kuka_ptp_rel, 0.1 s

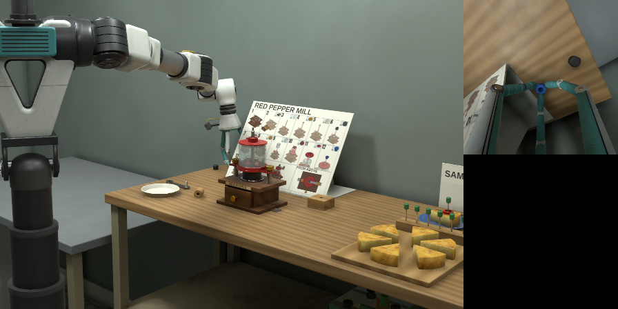R joints 64 58 -77 39 80 -77 21, 497 -755 18, -10 -10 -99, 78 -63 -1, 22, tips 0 -17 199, 15 9 200, -15 9 199. Torso joints 508. Base. Camera -1598 86 566, 91 -36 -21, -36 -93 1

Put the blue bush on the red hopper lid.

PTP_REL {A1 0.18, A2 0.44, A3 0.03, A4 0.88, A5 -0.12, A6 -0.34, A7 0.44}
GRIP(3.6)
SET_thumb({thumb_x 0.0, thumb_y 2.8, thumb_z -0.9})
SET_index({index_x -3.7, index_y -2.2, index_z -1.4})
SET_middle({middle_x 3.1, middle_y -2.1, middle_z -1.0})
